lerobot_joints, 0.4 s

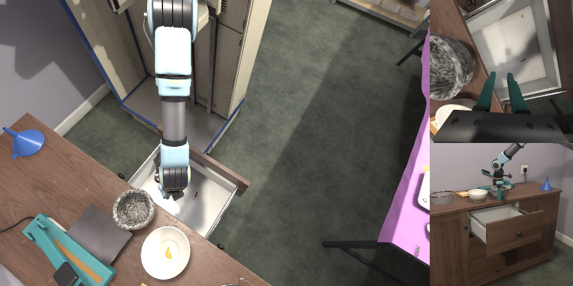R joints 51 60 -6 75 -5 45 -24, 514 -675 851, -12 -9 -99, 43 89 -13, 26. Torso joints 728. Camera 692 -750 1665, -18 36 -92, 84 55 5
{"j1.pos": 50.7, "j2.pos": 59.8, "j3.pos": -5.5, "j4.pos": 75.2, "j5.pos": -5.0, "j6.pos": 45.1, "j7.pos": -24.0, "grip.pos": 32, "t1.pos": 727.7}

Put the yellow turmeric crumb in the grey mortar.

{"j1.pos": 48.8, "j2.pos": 65.1, "j3.pos": -7.7, "j4.pos": 80.0, "j5.pos": -8.1, "j6.pos": 46.8, "j7.pos": -24.2, "grip.pos": 32, "t1.pos": 727.8}
